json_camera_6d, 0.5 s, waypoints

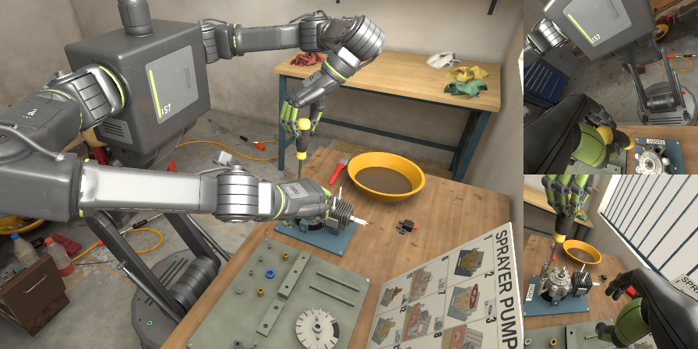R 82 80 656, 20 57 80, 84 -52 16, 45, tips 15 17 124, 24 77 125, 7 77 125, -10 40 66, -21 39 60. L 92 -106 763, 3 80 60, 100 -4 1, 21, tips 14 -27 124, 18 -62 125, 3 -65 125, -12 -58 122, -28 -60 109. Base. Camera 1476, -2 -80 -60
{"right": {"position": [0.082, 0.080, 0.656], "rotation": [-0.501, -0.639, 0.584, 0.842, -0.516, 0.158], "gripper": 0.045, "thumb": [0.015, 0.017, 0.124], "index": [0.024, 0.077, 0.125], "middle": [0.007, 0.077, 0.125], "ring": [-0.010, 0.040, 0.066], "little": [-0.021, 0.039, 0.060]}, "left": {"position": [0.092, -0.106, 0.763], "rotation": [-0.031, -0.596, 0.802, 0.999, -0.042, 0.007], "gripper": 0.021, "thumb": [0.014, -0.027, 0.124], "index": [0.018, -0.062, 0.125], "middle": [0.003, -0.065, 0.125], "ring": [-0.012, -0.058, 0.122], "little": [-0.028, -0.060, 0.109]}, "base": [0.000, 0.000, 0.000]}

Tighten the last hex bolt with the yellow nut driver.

{"right": {"position": [0.082, 0.080, 0.655], "rotation": [-0.500, -0.639, 0.584, 0.842, -0.515, 0.158], "gripper": 0.045, "thumb": [0.015, 0.017, 0.124], "index": [0.023, 0.077, 0.125], "middle": [0.006, 0.078, 0.125], "ring": [-0.010, 0.040, 0.066], "little": [-0.021, 0.040, 0.059]}, "left": {"position": [0.091, -0.106, 0.762], "rotation": [-0.031, -0.597, 0.802, 0.999, -0.044, 0.006], "gripper": 0.049, "thumb": [0.015, -0.014, 0.124], "index": [0.018, -0.079, 0.125], "middle": [0.003, -0.079, 0.126], "ring": [-0.013, -0.078, 0.122], "little": [-0.028, -0.077, 0.110]}, "base": [0.000, 0.000, 0.000]}
